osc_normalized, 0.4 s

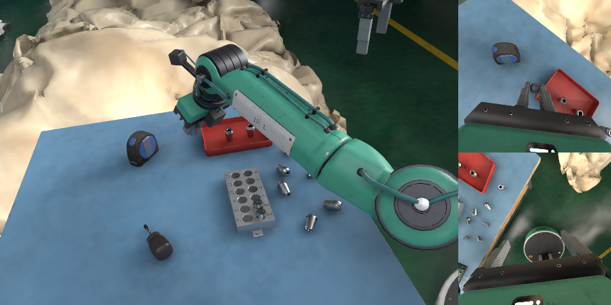R 603 27 219, 0 0 -100, 0 -100 0, 110. L 869 329 86, 55 -12 -82, -22 -97 -1, 19. Camera 388 816 545, 49 -61 -62, -82 -57 -7

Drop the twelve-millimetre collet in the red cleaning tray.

[0.000, -0.003, 0.000, 0.000, 0.000, 0.000, -1.00, -0.011, -0.483, -0.115, -0.009, -0.003, -0.170, 1.00]
